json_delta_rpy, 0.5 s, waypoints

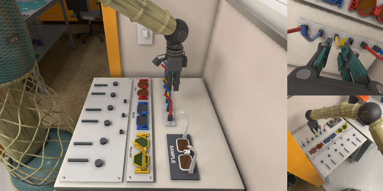R 878 112 101, 3 2 -100, -32 95 0, 25. Base. Camera 990 -554 592, -26 72 -64, 94 34 0

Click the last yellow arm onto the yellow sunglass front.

{"arm": {"position": {"x": 2.6, "y": 0.7, "z": -38.2}, "rotation": {"roll": 0.0, "pitch": -0.2, "yaw": 0.0}}}
